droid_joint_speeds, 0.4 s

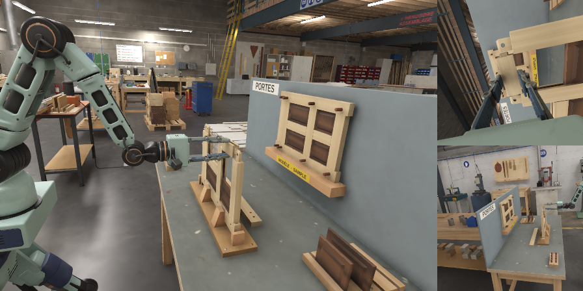R joints 12 23 4 131 -9 -65 -92, 661 -49 313, 100 0 0, 0 -7 -100, 39. Torso joints 324. Base. Camera 400 -789 564, 30 91 -30, 95 -30 4

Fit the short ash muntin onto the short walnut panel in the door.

[0.01, 0.07, 0.02, 0.00, 0.01, -0.07, 0.08, 0.79, 0.000, 0.000, 0.000, 0.000]
